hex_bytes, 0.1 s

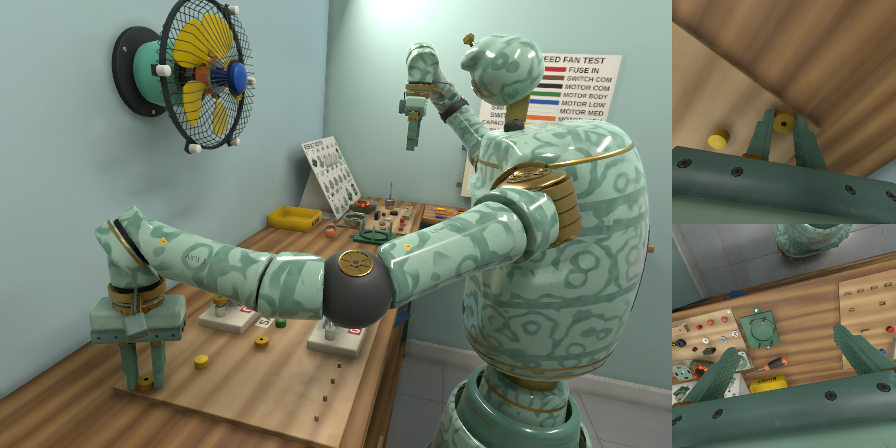R 213 104 1106, 0 100 0, -26 0 -96, 110. L -251 399 490, -1 100 0, -99 0 -17, 24. Base. Camera 426, 2 30 96, 100 -6 0

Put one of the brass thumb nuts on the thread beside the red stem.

8008008008008008000007E77AE7788018027D5FF5800800800
